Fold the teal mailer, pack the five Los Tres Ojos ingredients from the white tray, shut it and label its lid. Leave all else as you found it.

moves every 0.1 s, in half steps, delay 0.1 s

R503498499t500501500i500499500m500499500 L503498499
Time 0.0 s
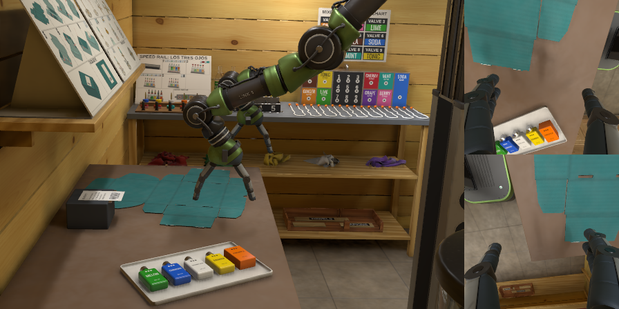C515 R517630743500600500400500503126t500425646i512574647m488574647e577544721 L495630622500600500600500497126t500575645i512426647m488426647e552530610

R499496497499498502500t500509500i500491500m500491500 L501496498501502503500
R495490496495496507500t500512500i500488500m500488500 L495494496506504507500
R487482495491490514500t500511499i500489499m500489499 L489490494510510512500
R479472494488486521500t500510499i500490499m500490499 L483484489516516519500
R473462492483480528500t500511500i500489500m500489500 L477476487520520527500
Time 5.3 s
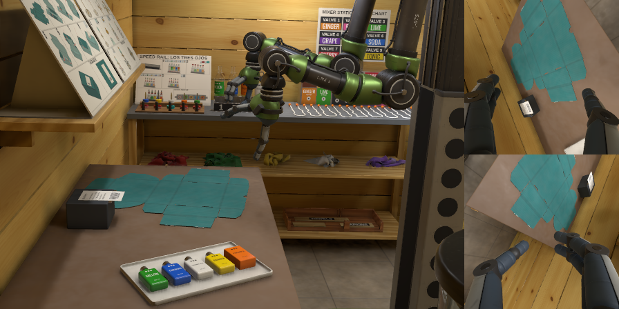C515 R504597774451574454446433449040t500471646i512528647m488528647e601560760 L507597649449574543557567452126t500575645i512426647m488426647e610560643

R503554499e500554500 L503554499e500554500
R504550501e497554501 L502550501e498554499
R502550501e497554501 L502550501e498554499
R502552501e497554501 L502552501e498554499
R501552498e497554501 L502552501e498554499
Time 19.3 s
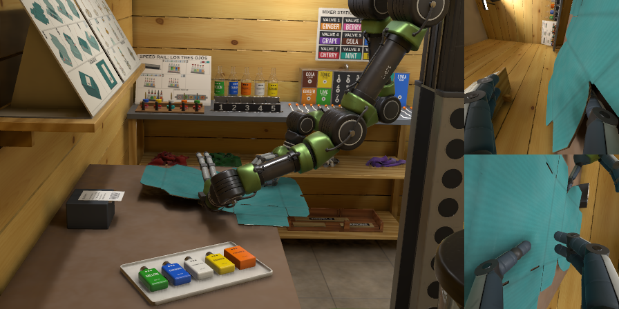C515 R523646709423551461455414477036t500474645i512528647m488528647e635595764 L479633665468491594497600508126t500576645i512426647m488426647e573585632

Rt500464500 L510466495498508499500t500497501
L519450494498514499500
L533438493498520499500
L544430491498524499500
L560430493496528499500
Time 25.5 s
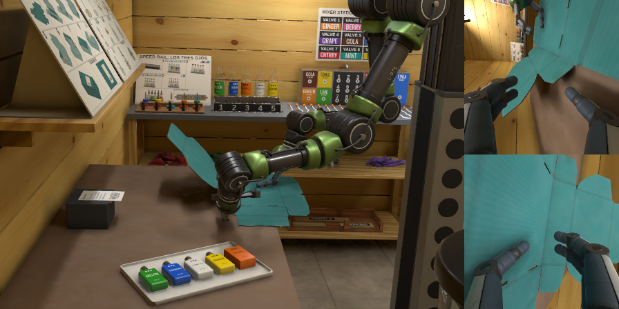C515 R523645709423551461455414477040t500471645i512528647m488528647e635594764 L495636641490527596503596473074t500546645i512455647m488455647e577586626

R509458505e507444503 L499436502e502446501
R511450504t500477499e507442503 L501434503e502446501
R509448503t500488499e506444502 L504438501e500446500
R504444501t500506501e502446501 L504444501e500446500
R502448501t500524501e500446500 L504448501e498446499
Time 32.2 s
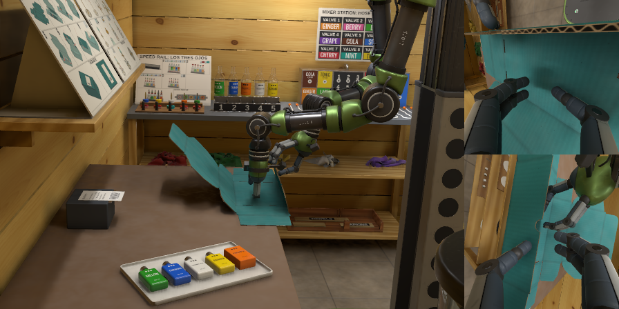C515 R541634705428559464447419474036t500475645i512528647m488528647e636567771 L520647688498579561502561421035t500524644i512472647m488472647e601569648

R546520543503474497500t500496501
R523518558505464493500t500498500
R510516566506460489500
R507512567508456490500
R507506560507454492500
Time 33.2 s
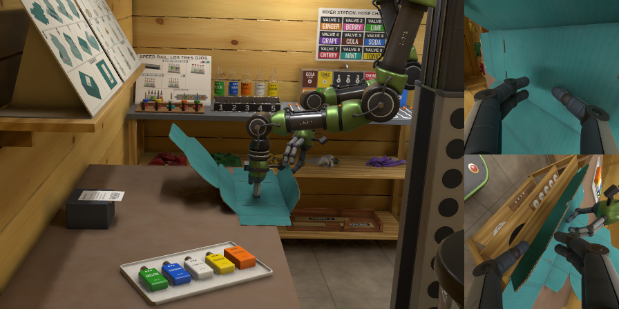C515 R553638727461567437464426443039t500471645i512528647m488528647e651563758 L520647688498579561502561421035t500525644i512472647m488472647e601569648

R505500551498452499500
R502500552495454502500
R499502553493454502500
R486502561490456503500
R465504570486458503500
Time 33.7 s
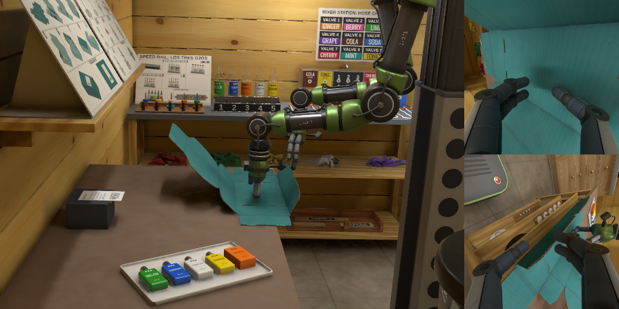C515 R555638738484565426486424436039t500471645i512528647m488528647e644566748 L520647688498579561502561421035t500525644i512472647m488472647e601569648

R440504569485464507500
R413502557487472512500
R391502536489480519500
R377502516491486524500
R370502505491490529500
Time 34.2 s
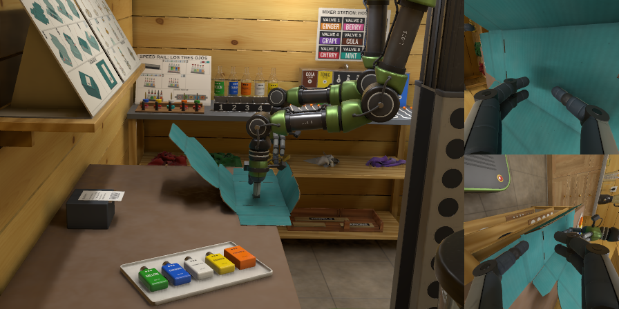C515 R540639749496556417506418444039t500471645i512528647m488528647e622571751 L520647688498580561502561420035t500524644i512472647m488472647e601569648

R368500500493492530500
R368502498492492533500
R369506496487492534500
R375512492485492535500
R383516488483492534500
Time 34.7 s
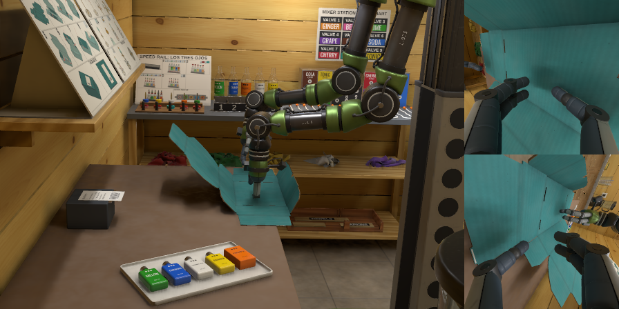C515 R513639749491547412529417452039t500471645i512528647m488528647e601570759 L520647688498580561502561420035t500524644i512472647m488472647e601569648

R405522475485490529500
R435526457489490519500
R463528446492490510500
R480526445494492504500
R489520460497494501500
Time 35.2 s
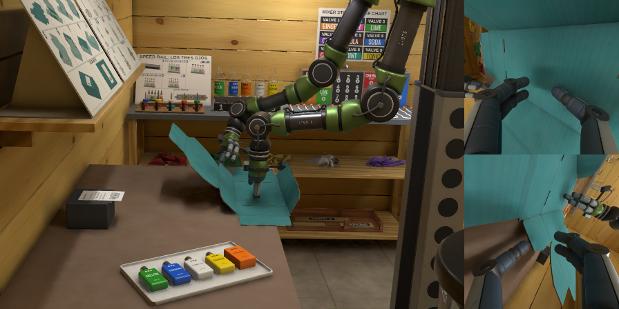C515 R497643741491537407546419464039t500471645i512528647m488528647e581564765 L520647688498580560502560420035t500524644i512472647m488472647e601569648

R494512476
hold
hold
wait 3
R499502497
R498502495
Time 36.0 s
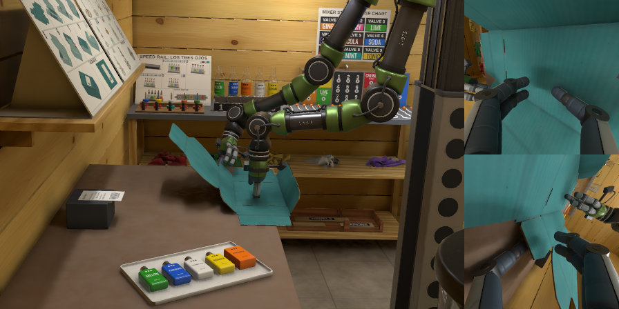C515 R496645738493536407547419465039t500471645i512528647m488528647e577563764 L520647688498580561502561420035t500524644i512472647m488472647e601569648

hold
hold
R499502497
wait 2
R510492502
R520480503501500496500
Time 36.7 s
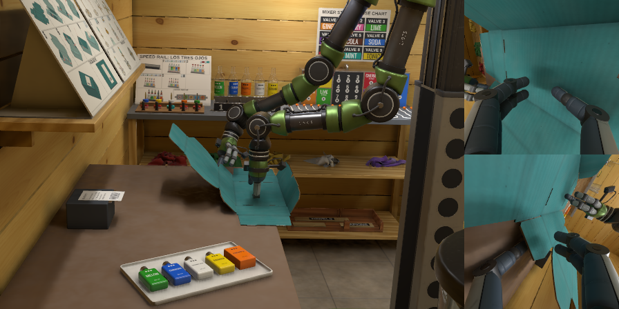C515 R496645737493536407547419465039t500471645i512528647m488528647e577563764 L520647688498580561502561420035t500524644i512472647m488472647e601569648

R532464499504502489500
R540454491510504478500
R543452476516508470500
R542456462518510464500
R535464447521514461500
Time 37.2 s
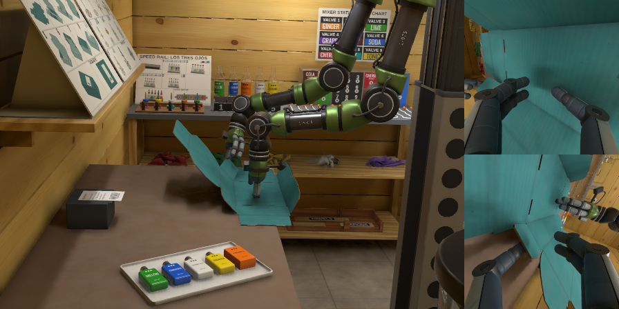C515 R504637736495543410535416458041t500470645i512528647m488528647e590567760 L520647688498580561502561420035t500524643i512472647m488472647e601569648

R528472436521516461500
R518484423522518463500t500502500
R509494414523518466500
R493512404523520472500
R479528401523520479500
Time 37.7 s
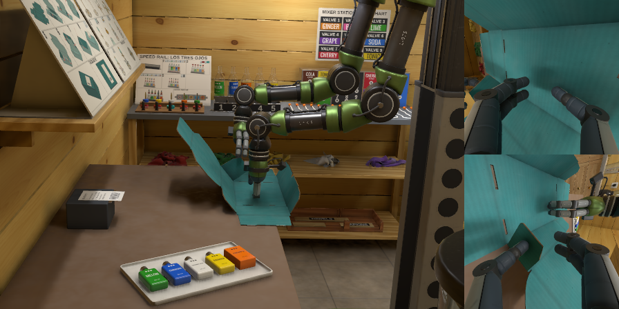C515 R509633721498558419507419442040t500471646i512528647m488528647e596569755 L520647688498580561502561420035t500524644i512472647m488472647e601569648

R466542413521520489500
R460546430517516494500
R466536455511512498500
R477524476
hold
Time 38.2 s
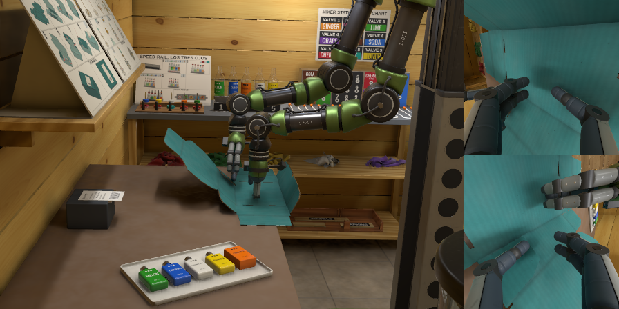C515 R503641706493569428493427432038t500472645i512528647m488528647e588567750 L520647688498579561502561421034t500524643i512472647m488472647e601569648

R496504499t500499500
R511488511497496501500
R522474527493492502500t500498501
R534460553486486503500
R536456575482482504500
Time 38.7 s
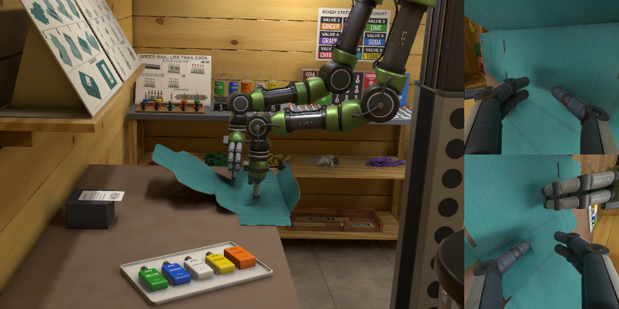C515 R505639708494567426495426433039t500471646i512528647m488528647e589567750 L520647688498579561502561421034t500524643i512472647m488472647e601569648

R529464583483480506500t500499500
R516476577490480505500
R502492552505482493500
R494500528520486482500t500501500
R488504510529488473500
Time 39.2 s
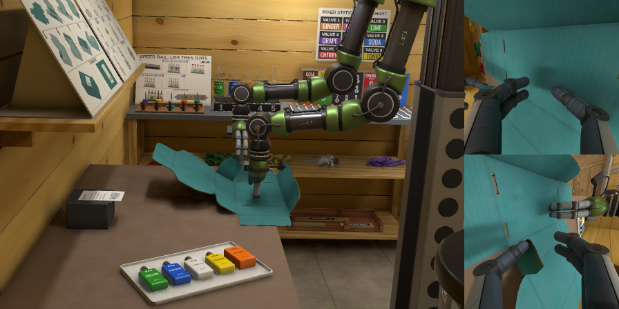C515 R509633723504562422504422438040t500470646i512528647m488528647e593568755 L520647688498580561502561420035t500524644i512472647m488472647e601569648

R486506503535488470500
R486506503537490469500
R487508501537488469500
R486508503537490469500
R487508501535490470500
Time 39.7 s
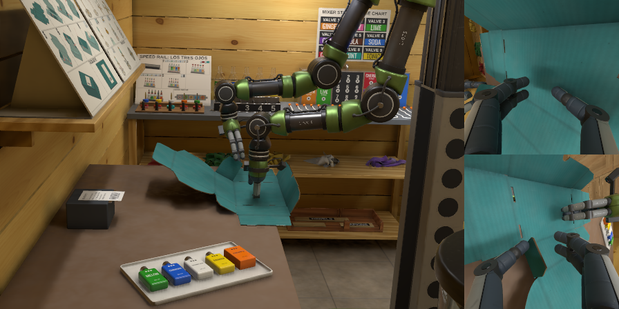C515 R508634725524577441495440420039t500471646i512528647m488528647e579564752 L520647688498580561502561421035t500524643i512472647m488472647e601569648

R489506502529490473500
R491504501523492479500
R496502500516496487500
R498502499
hold
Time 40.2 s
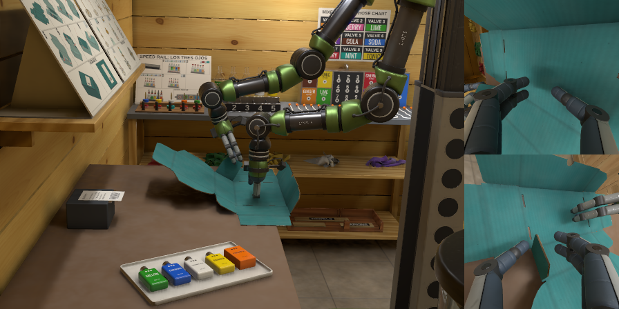C515 R506635726539581456491456411039t500471646i512528647m488528647e564555747 L520647688498579561502561421034t500524643i512472647m488472647e601569648

hold
hold
R496504499504496500500t500505500i500496500m500496500
R496510499511494500500t500506500i500495500m500495500
R496516499519492501500t500506500i500495500m500495500
R496520499523490500500t500506500i500495500m500495500
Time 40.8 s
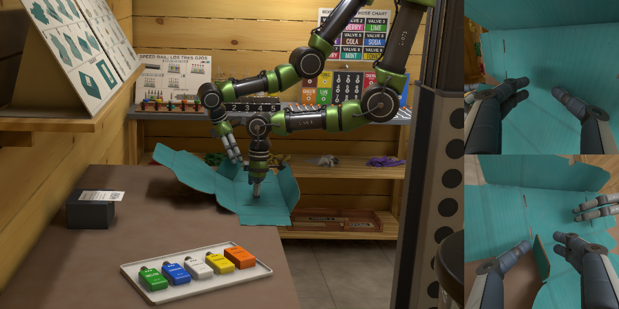C515 R506636726540582460492459409033t500475646i512525647m488525647e562554745 L520647688498580561502561421034t500524643i512472647m488472647e601569648

R496520499523490500500t500506500i500495500m500495500
R496516499519490501500t500506500i500495500m500495500
Rt500506500i500495500m500495500
Rt500506500i500495500m500495500
Rt500506500i500495500m500495500
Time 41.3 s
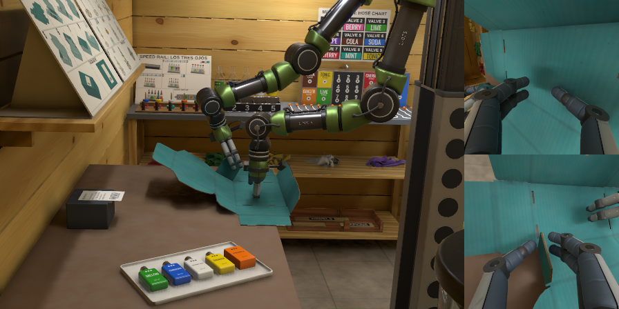C515 R506640726542587474499472404017t500484646i512518647m488518647e558551741 L520647688498579561502561421034t500524643i512472647m488472647e601569648

R498502499502500501500t500506500i500495500m500495500
Rt500506500i500495500m500495500
Rt500506500i500495500m500495500
Ri500494500m500494500
R501502498t500501499i500499499m500494499
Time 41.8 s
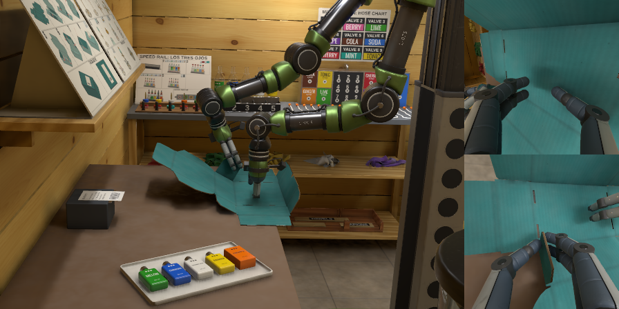C515 R506640726542587475499473404001t500492646i512511647m488511647e558551741 L520647688498579561502561421034t500524643i512472647m488472647e601569648

R505504498500502506500t500508496i500494497m500495498
R514506497501506513500t500521488i500485493m500487493
R524510494504512525500t500530480i500477488m500479488
R533512491504518529500t500532478i500474486m500476486
R534514489505524532500t500530479
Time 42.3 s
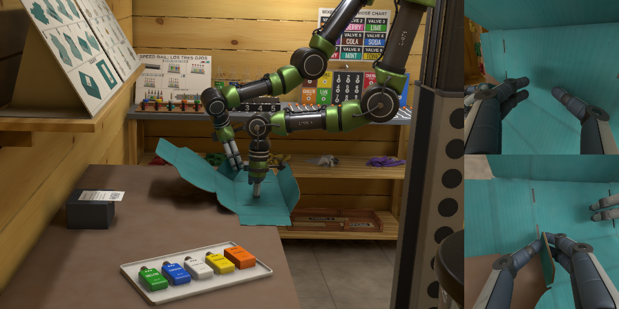C515 R507641726535590475498474403000t500495645i512510646m488509646e566556742 L520647688498579561502561421034t500524643i512472647m488472647e601569648

R533516487506528530500t500529480
R529516485505534527500m500475487
R525518484504536525500t500529481
R522520482502538522500
R520520482502540518500
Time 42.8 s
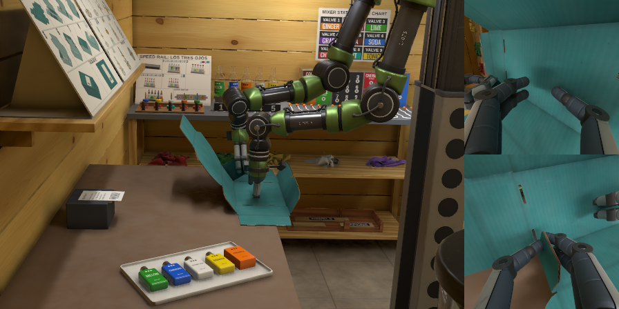C515 R512643723508596474484476404000t500496644i512510647m488509646e585566745 L520647688498579561502561421034t500524643i512472647m488472647e601569648

R518522481500540517500
R513520481499542515500t500527482i500473485m500474486
R511520481497542514500
R508520479495542513500
R507520481496540511500t500526484i500472484m500472485
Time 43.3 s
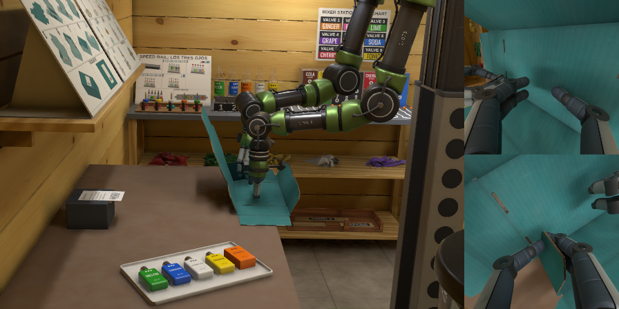C515 R514646720486596476460473412000t500497643i512511647m488510646e593568746 L520647688498580561502561420034t500524643i512472647m488472647e601569648

R505522481496538511500
R506526485495530507500
R504530489497520503500t500525485i500471483
R505530493
R504530495497504497500
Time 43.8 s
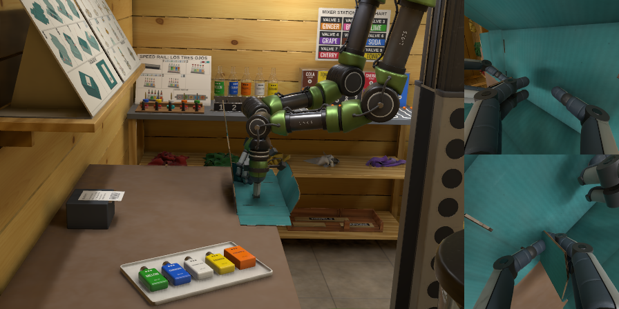C515 R514649717471594480443466425000t500499643i512511648m488511647e596569747 L520647688498580561502561420035t500524643i512472647m488472647e601569648

Rt500523486i500469481m500471484
R501522496497500497500t500526482i500472484m500474486
hold
hold
hold
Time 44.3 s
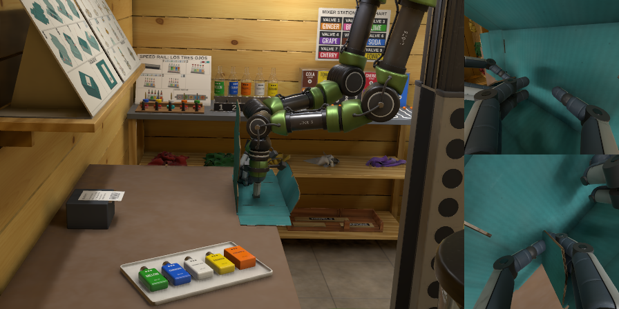C515 R514651717469593479442465427000t500499642i512512648m488511646e597569747 L520647688498579561501561421035t500525643i512472647m488472647e601569648

L504520500
L504510501
L504492501503498499500
L504472500503494499500
L505444493506484500500
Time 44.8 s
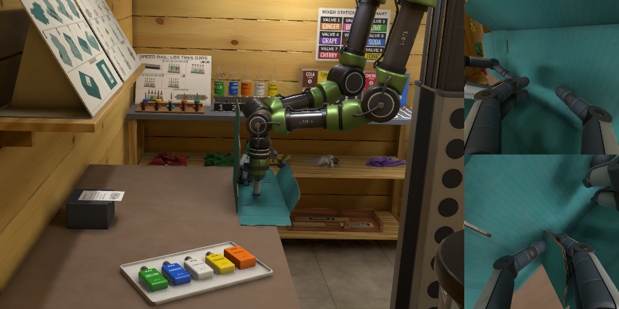C515 R514651717470593479442465427000t500500642i512512647m488511646e597569747 L520645689498579561502561421044t500534646i512472647m488472647e601569648

L503422491510474502500t500522499
L494408493513466505500t500503500
L485408499514462507500t500478501
L475416499516460508500t500473500
L468426501515462506500t500478499
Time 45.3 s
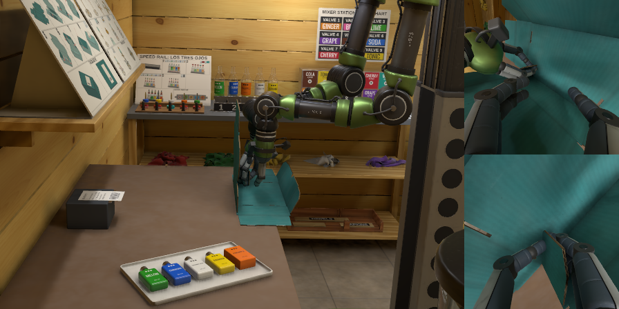C515 R514651717470593479442465427000t500500642i512512647m488511646e597569747 L519629688482575564516566427056t500546647i512472647m488472647e609571646

L449444500511472493500
L434462499505482481500
L426482498502492471500t500498500
L430496498500496470500
L448500498500498477500
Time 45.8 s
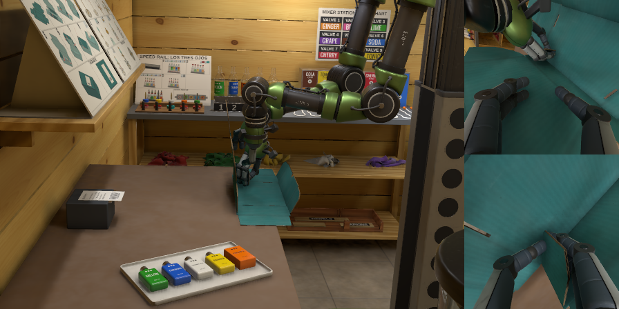C515 R514651717470593479442465427000t500500641i512513647m488511646e597569747 L507619688478573565534568435040t500530646i512472647m488473647e601569647

L468500499500500487500
L496498499501500498500m500498500
L521498495500502511500
R505518498 L545502483504506523500m500497500
L563510464508512529500m500497500
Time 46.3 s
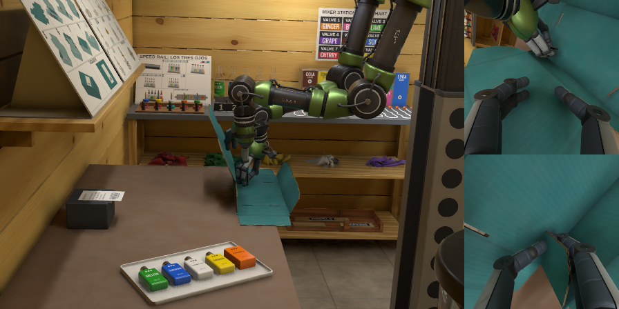C515 R514651717470593479442465427000t500501641i512514648m488511646e597569747 L504619688482574565537566435039t500529646i512472647m488473646e592567648

L567522435515520529500
L561530412518528526500
L552536396521532525500m500501500
L542540392523534524500
L527544388525532524500
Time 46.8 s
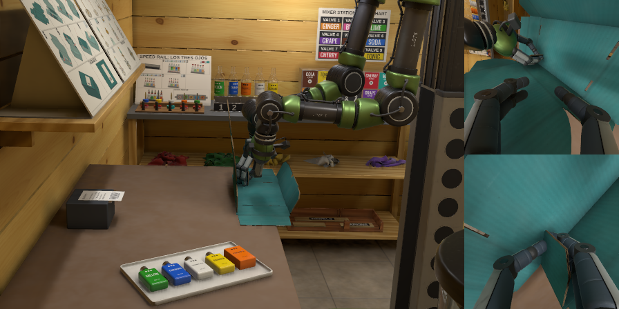C515 R514651717470593479442464427000t500501641i512514648m488511646e597569747 L517624672481561576511579439040t500529646i512472647m488471646e611571644

L510546386527532525500
L496546385527530525500
L486546388528530523500
L463542405526526522500
L440536426522524521500
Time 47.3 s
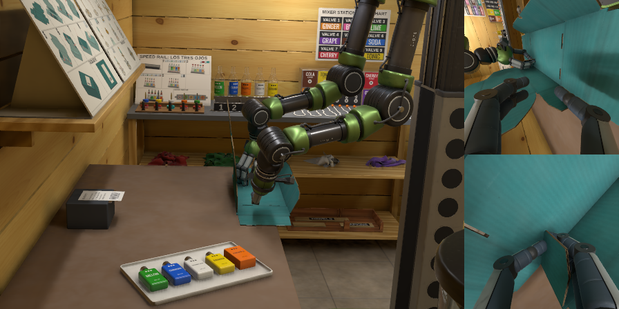C515 R514651717470593479442464427000t500501641i512514648m488511646e597569747 L518633649491541591485589458040t500529646i512472647m488472646e604570639

L423526454519520518500
L416520479516516514500
L434514512513512511500
L460510545512508507500
L486508561510504502500
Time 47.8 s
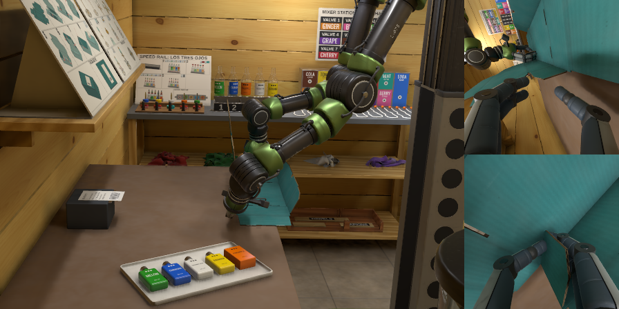C515 R514651717470593479442465427000t500501641i512514647m488511646e597569747 L503637643499527596469591474040t500529646i512472647m488472646e575558624

L498506561509502499500
L503504544506502500500
L502504524
hold
L501500503
